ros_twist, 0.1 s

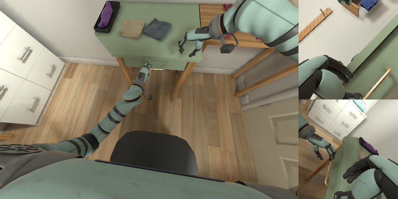R 547 -91 870, 2 6 -100, 39 92 6, 28, tips 13 19 104, 17 59 105, 4 60 106. L 548 75 722, 72 -13 -68, -67 13 -73, 32, tips 13 -17 104, 18 -61 105, 3 -62 105. Base. Camera 208 9 1202, 33 8 -94, 13 -99 -4

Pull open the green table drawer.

right_twist: {linear: {x: 0.000, y: -0.003, z: -0.001}, angular: {x: 0.00, y: 0.00, z: 0.00}}
right_gripper: {position: 0.028}
right_thumb: {thumb_x: 0.000, thumb_y: 0.000, thumb_z: 0.000}
right_index: {index_x: 0.000, index_y: 0.000, index_z: 0.000}
right_middle: {middle_x: 0.000, middle_y: 0.000, middle_z: 0.000}
left_twist: {linear: {x: -0.001, y: -0.009, z: -0.012}, angular: {x: 0.06, y: -0.08, z: 0.15}}
left_gripper: {position: 0.032}
left_thumb: {thumb_x: 0.000, thumb_y: 0.000, thumb_z: 0.000}
left_index: {index_x: 0.000, index_y: 0.000, index_z: 0.000}
left_middle: {middle_x: 0.000, middle_y: 0.000, middle_z: 0.000}
cmd_vel: {linear: {x: 0.000, y: 0.000}, angular: {z: 0.00}}
